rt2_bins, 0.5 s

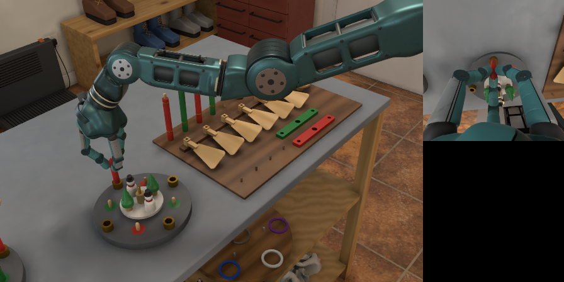R 460 524 91, 1 0 -100, -42 -91 0, 7, tips 0 -12 152, 11 6 152, -10 6 152. Base. Camera -298 685 690, 70 -38 -60, -51 -86 -5

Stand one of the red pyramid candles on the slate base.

0 127 127 115 128 130 128 234 128 128 128 128 128 128 128 128 128 128 128 128
